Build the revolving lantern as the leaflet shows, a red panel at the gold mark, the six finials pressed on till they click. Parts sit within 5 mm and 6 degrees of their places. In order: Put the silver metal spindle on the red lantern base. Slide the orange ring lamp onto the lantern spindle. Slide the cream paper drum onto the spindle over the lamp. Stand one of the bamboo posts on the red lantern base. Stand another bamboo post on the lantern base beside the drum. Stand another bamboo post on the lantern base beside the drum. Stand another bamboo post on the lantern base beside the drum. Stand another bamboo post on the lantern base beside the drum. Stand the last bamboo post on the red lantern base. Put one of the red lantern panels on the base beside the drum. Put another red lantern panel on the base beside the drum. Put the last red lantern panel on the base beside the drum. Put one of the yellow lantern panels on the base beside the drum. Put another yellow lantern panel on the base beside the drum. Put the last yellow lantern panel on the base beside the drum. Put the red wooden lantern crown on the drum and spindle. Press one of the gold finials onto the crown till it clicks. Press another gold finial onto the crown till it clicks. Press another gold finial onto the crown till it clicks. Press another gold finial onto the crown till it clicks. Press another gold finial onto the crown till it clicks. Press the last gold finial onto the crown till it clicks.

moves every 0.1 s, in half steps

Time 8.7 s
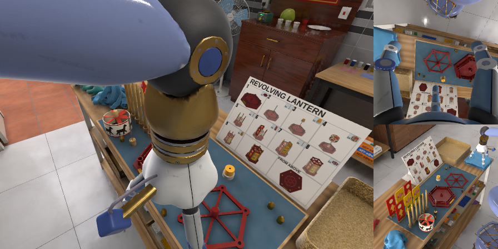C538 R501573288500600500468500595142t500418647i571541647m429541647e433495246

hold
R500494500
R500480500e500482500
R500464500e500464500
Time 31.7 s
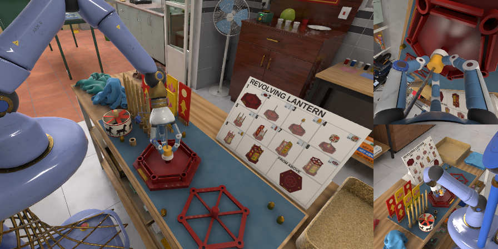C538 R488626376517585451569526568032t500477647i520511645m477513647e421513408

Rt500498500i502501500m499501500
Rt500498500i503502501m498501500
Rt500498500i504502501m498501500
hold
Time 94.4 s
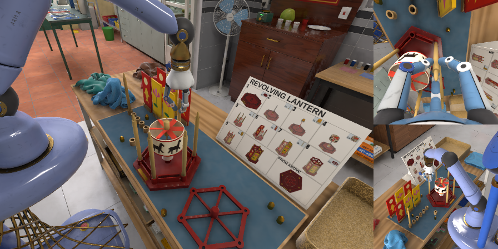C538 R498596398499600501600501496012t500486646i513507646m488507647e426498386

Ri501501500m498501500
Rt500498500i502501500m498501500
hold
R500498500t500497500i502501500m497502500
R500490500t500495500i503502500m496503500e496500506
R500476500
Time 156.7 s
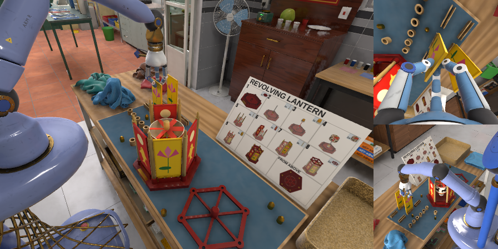C538 R473599449500600499580500560002t500489647i506505646m495505646e412505405

R500488500
R500474500t500522487i476484480m523484480
R499460498
R501450496500502500500
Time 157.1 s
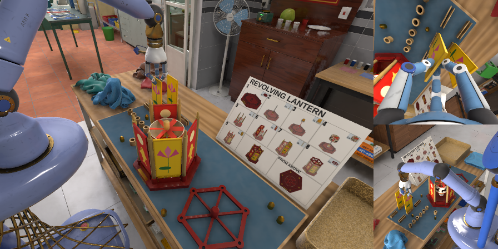C538 R472595449500600499580500560001t500489647i506505646m495505646e411503403

R499446484500514500500
R493452466500528500500
R488464445501536502500
R487476427501538502500
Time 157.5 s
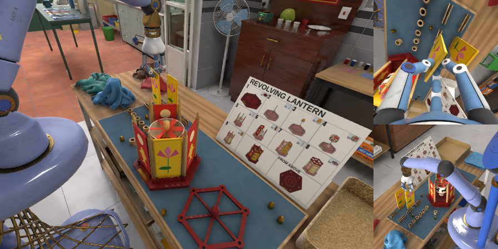C538 R471585442500600500589500546001t500489647i506505646m495505646e408497397

R485484414499538503500
R483488409499538503500
R484492404499540503500
R485494402499540503500
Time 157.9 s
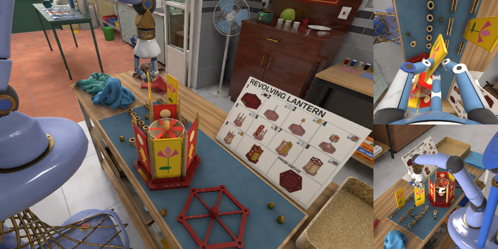C538 R468582423499600501598501519001t500489647i506505646m495505646e403489385

R483496402499538503500e477472449
R485496402498540501500
R486500404496540501500
R490504404497540503500
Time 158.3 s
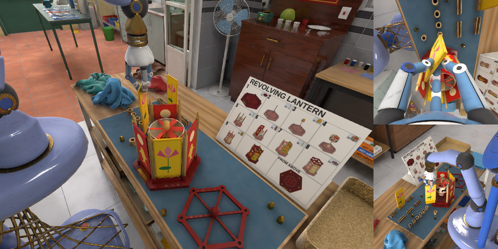C538 R465582402499600501599502489001t500489647i506505646m495505646e399483373

R495512413499538503500
R502520422499536503500
R507526443498528501500
R510526465498520501500
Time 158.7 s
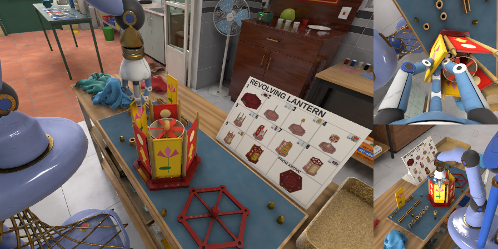C538 R466585386497600502593503465001t500489647i506505646m495505646e399481367

R507516483498510501500
hold
R500500500
hold
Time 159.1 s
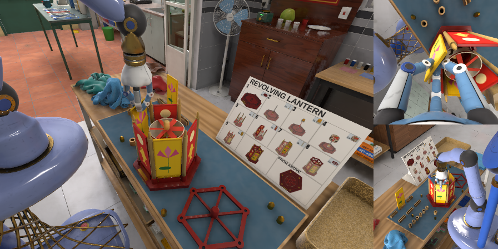C538 R466588384497600501592503460001t500489647i506505646m495505646e400482369

hold
hold
hold
R497498503497500499500
R499500503
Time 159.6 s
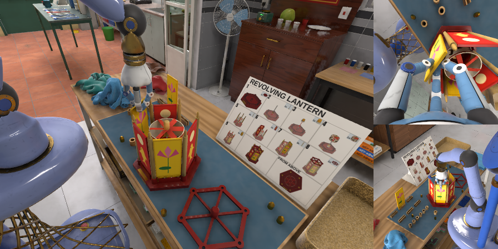C538 R466588384498600500592502460001t500489647i506505646m495505646e400482369

R504500501
R511500496
R511500494
R511500494
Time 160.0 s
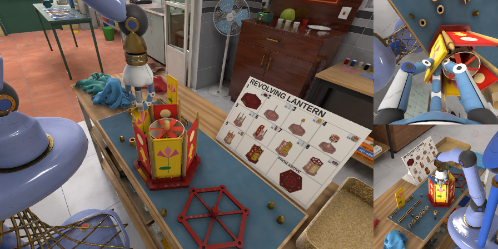C538 R468588384498600500592502461001t500489647i506505646m495505646e401482370

R511500494
R510502497
R506506498
R502508499
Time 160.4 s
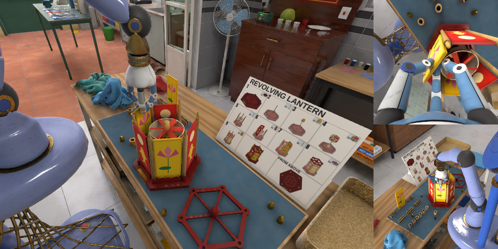C538 R470588383498600500592502461001t500489647i506505646m495505646e402483372

R499510498
R499512498
R500512500
R501510502
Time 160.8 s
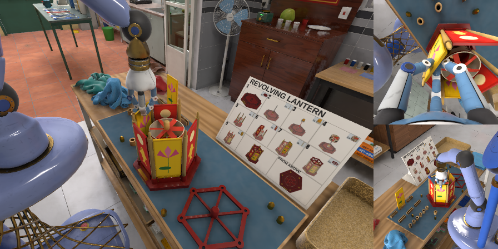C538 R470591383498600500592502460001t500489647i506505646m495505646e403484373

R500510500
R500510500
R500512500
R500512500
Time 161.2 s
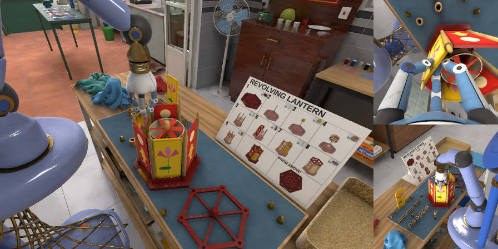C538 R470593383498600500592502460001t500489647i506505646m495505646e404484375

R500512500
R500510500
hold
hold
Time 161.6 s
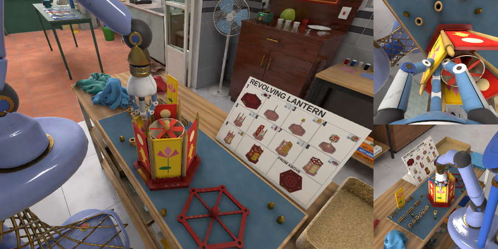C538 R470595383498600500592502460001t500489647i506505646m495505646e405485376

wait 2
Rt500521487i477485481m522485481
Rt500510495i488492493m511492493
Rt500499500i499500500m500500501
Ri501500500m499500500
Rt500499499i501501499m499501499
Rt500499499i501501499m499501499
Rt500498499i502501499m498501499
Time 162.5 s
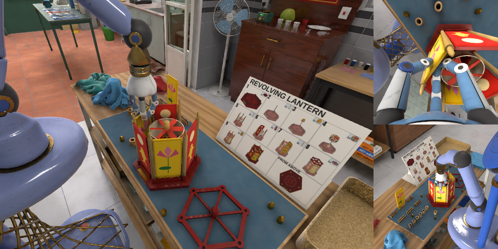C538 R470595383498600500592502460007t500486647i508506646m493506646e405485376

hold
Ri501500500m499500500
R500496500t500495501i507503501m493503501
R500488500t500494501i509504501m491504501
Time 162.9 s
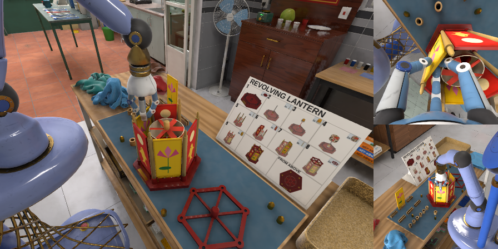C538 R470595383498600500592502460015t500482647i512508646m489508646e405485376

R499476498t500496500m492503501
R499464498m495502500
R504452505500494500500m497501500
R511442513500484500500i501500500
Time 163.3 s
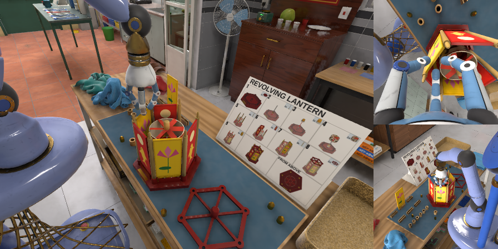C538 R470586384498600500593502464026t500479646i518511647m482511646e402483371

R517448534500476500500
R523466558500470500500
R526484580500466500500
R528498592500464500500e520526561
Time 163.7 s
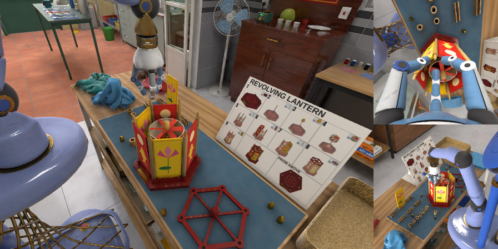C538 R475580397498600499599502486026t500479646i518511647m482511646e403484375

R526506599500464500500e523532566
R524512600502464499500e525534559
R524514600504464499500
R524516600504464499500
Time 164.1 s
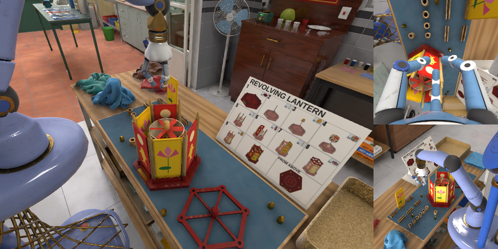C538 R480582419498600499599502512026t500479646i518511647m482511646e409492388

R524516600501466497500
R526516601501466497500
R525516603502464499500
R526516599504464499500
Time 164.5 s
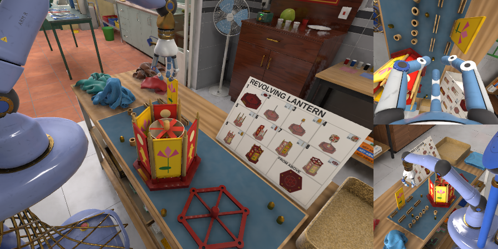C538 R485586440499600498593502538026t500479646i518511647m482511646e416502400

R526514599504466499500
R524514595504468499500
R521512579501472497500
R515510558501478497500
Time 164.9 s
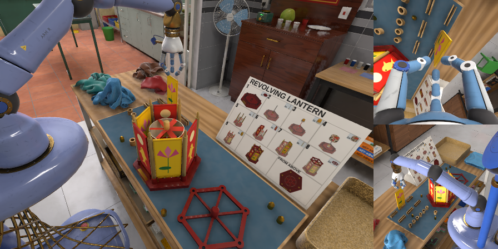C538 R489588459499600498582501557026t500479646i518511647m482511646e425516408

R509506535502488499500
R504502513
hold
R500498500502500499500
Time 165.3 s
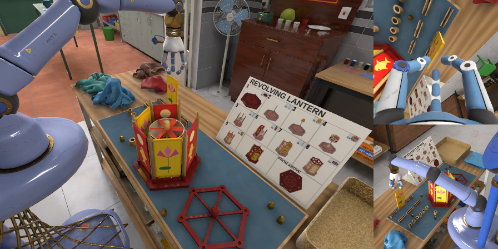C538 R489589462499600499580501560026t500479646i518511647m482511646e428521410

hold
hold
R500516500
R498532501501500497500
R498540501
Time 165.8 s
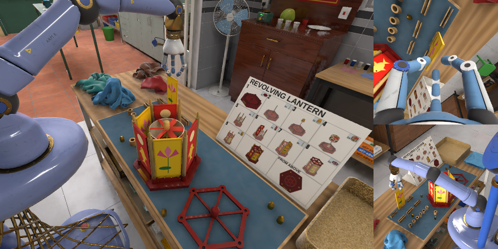C538 R490592462500600500580500560026t500479646i518511647m482511646e427521410

R497540499t500503500i497498500m502499500
R498532501t500505500i495497500m504498500
R500520500
R500510500t500505500i495497500m504497500
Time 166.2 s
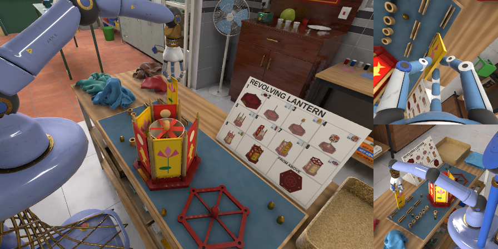C538 R489599462500600500580500560018t500483646i514508647m484509646e427522411

Rt500505500i495497500m504497500
Rt500505500i495497500m504497500
Rt500505500i495497499m504498500
Rt500499500i500499499m504497500
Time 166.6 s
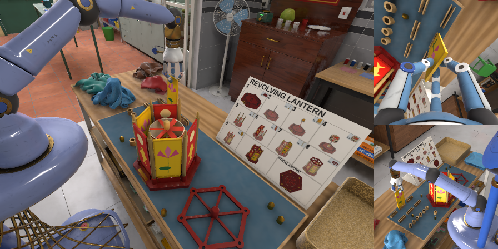C538 R489600462501600500580500560010t500488647i510507648m488507647e427522411

Rm505497500
Rt500499499m505496499
Rm505496499
Rt500505498i495497498m505496497
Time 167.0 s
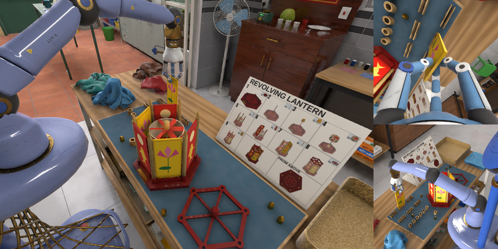C538 R489600462501600500580500560008t500485647i510506646m493505647e427522411

Rt500514493i485492491m514491490
R500496500t500521489i477487484m522487482
R500486500t500522487i477486482m523485480
R499476498t500521488
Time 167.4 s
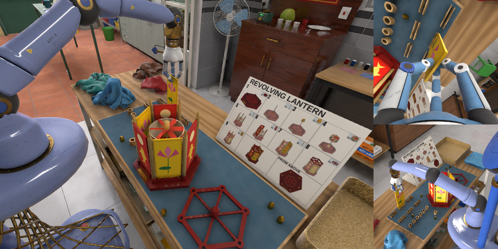C538 R489598462501600500580500560001t500488646i506504645m495504645e427522411

R499462498
R501450496
R507446483
R512452465i479487483
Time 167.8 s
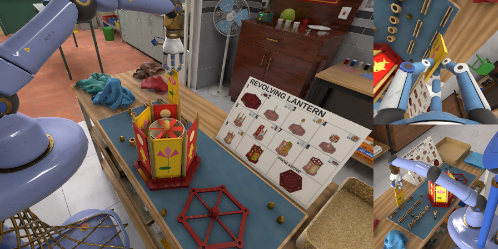C538 R490589461501600500580499560001t500488646i506504645m495504645e426519409

R521466436e497468478
R529478415499500503500e499464471
R534488403
R534494403
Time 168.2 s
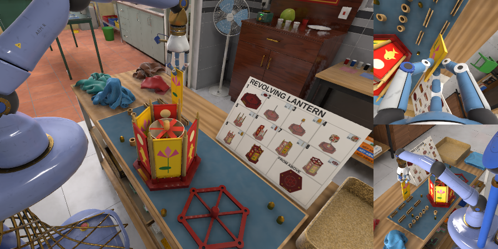C538 R496584444500600500580500560001t500488646i506504644m495504645e426511402

R534498403
R534498403498500501500
R533500401
R533500401499500503500
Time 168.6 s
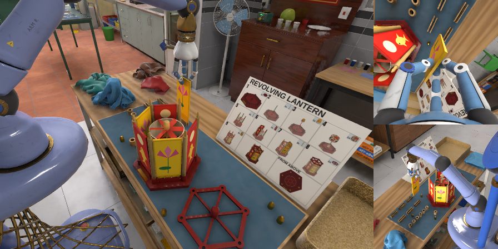C538 R503584423499600500580501560001t500488646i506504644m495504645e429505394

R531502402
R527506401498502501500
R519512402
R510514408498500501500e507492477
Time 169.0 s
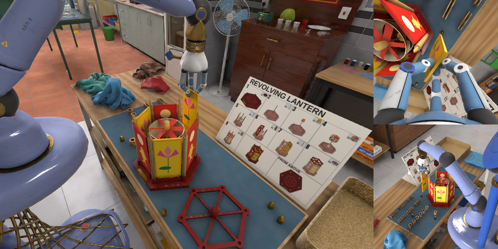C538 R509585402498600499580502559001t500488646i506504644m495504645e433503386

R503514430
R499512452
R498506475
R499502492
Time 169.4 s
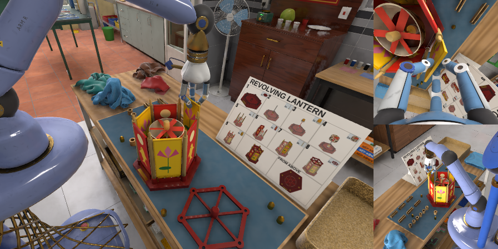C538 R510587391498600499580502560001t500488646i506504644m495504645e433501383

hold
hold
hold
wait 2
R495500497
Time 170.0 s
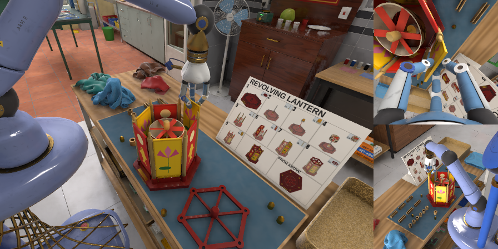C538 R510588391498600499580502560001t500488646i506504644m495504645e433501383

R492500494
R489498493
R489498493
R489500493
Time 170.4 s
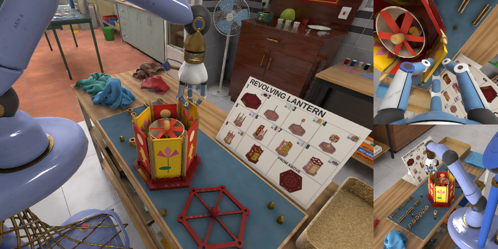C538 R507588389498600499580502560001t500488646i506504644m495504645e431500382

R491500492
R494504496
R497508499
R500512500
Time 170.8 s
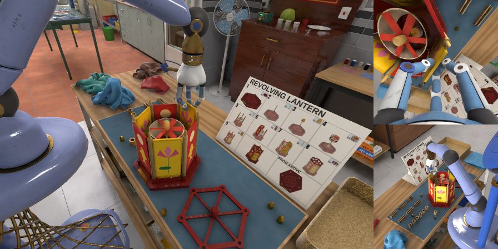C538 R506589389498600499580502560001t500488646i506504644m495504645e431499382

R500512500
R500510500
R500510500
R500512500
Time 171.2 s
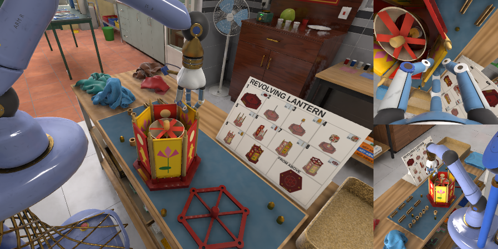C538 R507591389498600498580502560001t500488646i506504644m495504645e431500383

R500512500
R500510500
R500510500
R500512500
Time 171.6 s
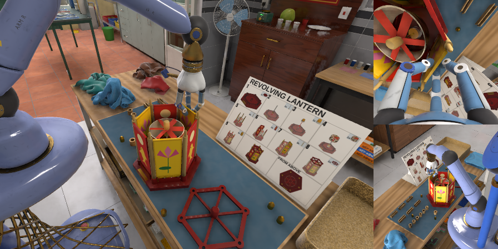C538 R507594389498600498580503560001t500488646i506504644m495504645e432500383

R500512500
R500510500
hold
hold
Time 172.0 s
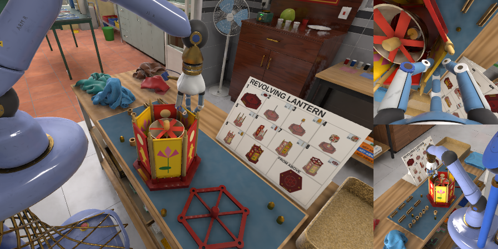C538 R507596389498600499580502560001t500488646i506504644m495504645e433501383

Rt500519489i480487484m522486482
R500500500t500510495i490494493m511493492
Rt500499500i499500500m500500501
Ri501500500m499500500
Rt500499500i501500500m499501500
Rt500499499i501501499m499501499
Rt500498499i502501499m498501499
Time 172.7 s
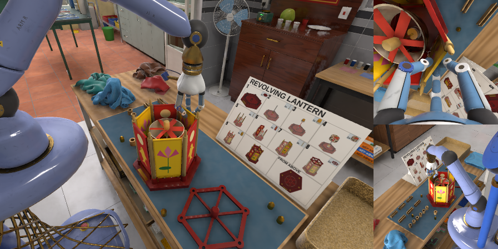C538 R507596389498600499580502560007t500485647i508506645m493506646e433501383

hold
Ri501500500m499500500
R500494500t500494500i507503501m491504500
R500488500t500495501i508504502m490504501
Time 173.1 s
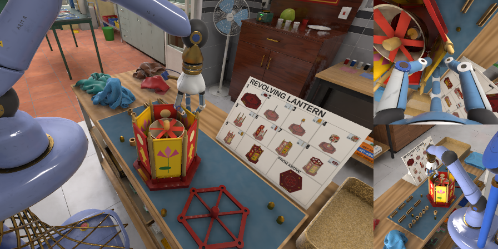C538 R507595389498600499580502560016t500481646i512508645m488508645e433501383

R500478500i507504502
R500466500t500500501i504502501
R506452494t500496500i506503501m495503501
R518442486
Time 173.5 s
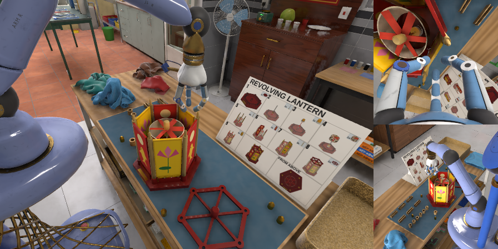C538 R508587388498600499580502560029t500477647i519511647m481511647e431499382

R538450467500498500500
R551468444
R556492421500500500500
R551514412
